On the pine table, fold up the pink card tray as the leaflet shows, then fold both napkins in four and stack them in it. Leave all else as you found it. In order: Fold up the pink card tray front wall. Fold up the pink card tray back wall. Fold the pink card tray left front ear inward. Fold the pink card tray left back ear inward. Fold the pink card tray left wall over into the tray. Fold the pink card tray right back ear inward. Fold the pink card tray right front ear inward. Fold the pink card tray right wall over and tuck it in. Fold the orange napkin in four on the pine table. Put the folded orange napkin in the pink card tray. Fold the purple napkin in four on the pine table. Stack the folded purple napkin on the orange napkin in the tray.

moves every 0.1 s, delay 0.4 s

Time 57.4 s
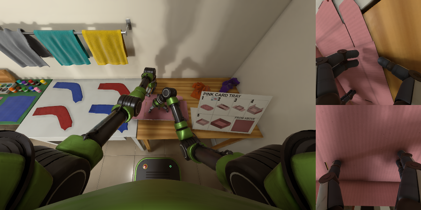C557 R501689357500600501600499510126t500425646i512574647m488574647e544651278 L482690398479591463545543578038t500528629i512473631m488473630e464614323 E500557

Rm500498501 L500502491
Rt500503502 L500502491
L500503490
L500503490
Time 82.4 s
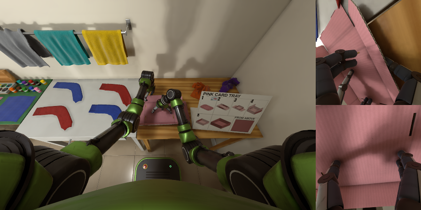C557 R508689356501600500600499502126t500423645i512574646m488574646e547653274 L477685384476590464550543575050t500536631i512469631m488469630e460633307 E500557

Rt500507503i500498502 L499493490502500498500t500482492i500508497m500508497
L500494490t500488495i500504499m500504499
Rt500507503 L500495489502500499500t500500501i500497502m500497502
Rt500507503i500497501 L501496489502500499500t500502502i500497503m500497503
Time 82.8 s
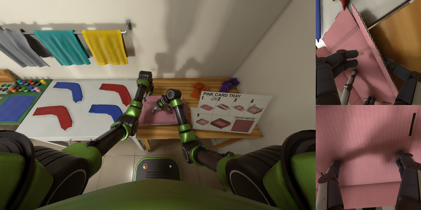C557 R508689356501600501600499502126t500423645i512574646m488574646e547653274 L475683382478591466551541576042t500533631i512474629m488474629e458636304 E500557

Rt500508503 L501497489t500502502i500497502
L502499488t500500501i500499501
Rm500498502 L502500488t500497499i500502500m500502500
Rm500497502 L502501488t500493497i500504499m500504499
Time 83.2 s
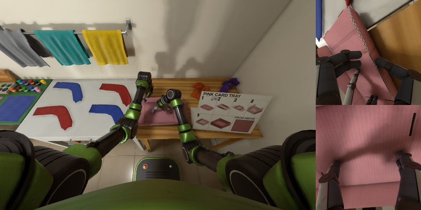C557 R508689356501600501600499502126t500424645i512574647m488574646e547653275 L475681379479592468551539577032t500526628i512477629m488477629e458639301 E500557

L503502487t500488494i500508497m500508497
Rt500508503i500496501 L503503487t500487494i500507497m500508497
L502503488t500492497i500503499m500503499
L501505488t500496500i500501501m500501501
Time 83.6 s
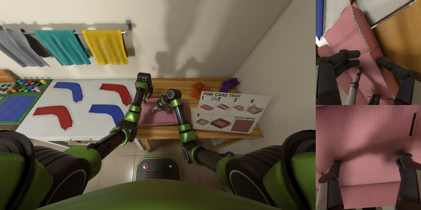C557 R508689356501600501600499502126t500424645i512575646m488575647e547653275 L475681376480593469551537578035t500528630i512476630m488476630e457641298 E500557

L501506489t500499502
L501507489t500498501i500501501m500501501
L501508490t500497500i500502500m500502500
Rt500509504i500496502m500496501 L501509490t500496499i500503499m500503499
